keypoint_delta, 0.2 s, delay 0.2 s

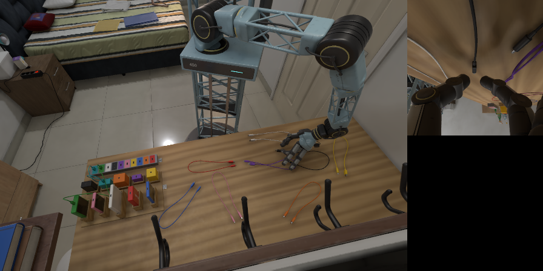R 421 965 595, -62 78 9, -18 -4 -98, 17, tips 0 -21 176, 30 124 157, 0 19 178, -30 125 157. Camera 1016, -3 81 58, 100 4 0

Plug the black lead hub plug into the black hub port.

R501532502495497502495496493t500500500i500500500m500500500r500500500
